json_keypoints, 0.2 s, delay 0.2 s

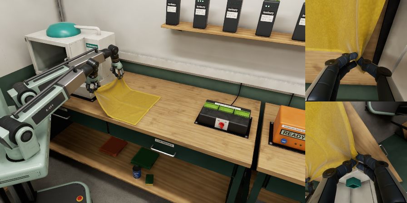R 439 276 1054, -6 38 -92, -99 -13 1, 0, tips 0 -7 146, 12 7 147, -12 7 147. L 659 478 1024, 14 13 -98, -70 71 0, 0, tips 0 10 146, 12 -4 147, -12 -4 147. Camera 383 -1127 1821, 28 80 -54, 95 -32 0
{"right": {"points": [446.3, 230.4, 1164.2, 448.6, 277.6, 1053.4, 428.8, 274.9, 1053.6], "thumb": [0.0, -7.1, 145.9], "index": [11.5, 6.6, 146.9], "middle": [-11.5, 6.9, 146.8]}, "left": {"points": [642.6, 461.9, 1141.4, 652.1, 485.1, 1023.7, 666.2, 470.9, 1023.7], "thumb": [0.0, 10.5, 146.0], "index": [11.5, -4.2, 146.6], "middle": [-11.5, -4.3, 147.5]}}

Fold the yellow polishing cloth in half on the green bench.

{"right": {"points": [495.9, 181.1, 1163.7, 500.9, 215.2, 1048.3, 481.3, 218.5, 1050.2], "thumb": [0.0, 27.2, 121.7], "index": [11.5, -20.6, 130.5], "middle": [-11.5, -20.2, 130.3]}, "left": {"points": [687.0, 405.2, 1161.0, 706.8, 432.1, 1045.3, 720.1, 417.2, 1045.9], "thumb": [0.0, -24.5, 122.6], "index": [11.5, 21.3, 131.1], "middle": [-11.5, 24.1, 130.0]}}
